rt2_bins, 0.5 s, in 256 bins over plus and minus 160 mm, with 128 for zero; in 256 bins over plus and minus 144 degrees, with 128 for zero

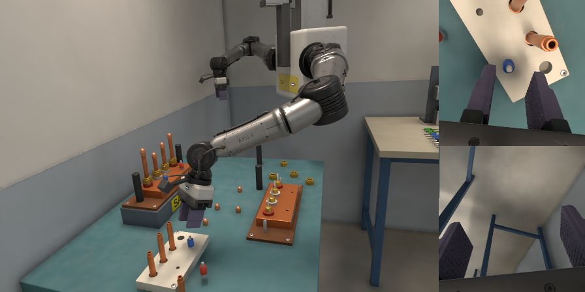R 309 -399 278, 0 0 -100, 0 -100 0, 94. L 586 535 105, 31 13 -94, 38 -92 0, 34. Base. Camera 605 1237 519, -15 -94 -30, -98 18 -8

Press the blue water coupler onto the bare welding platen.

0 128 128 128 128 128 128 0 132 131 120 128 128 127 162 128 128 128
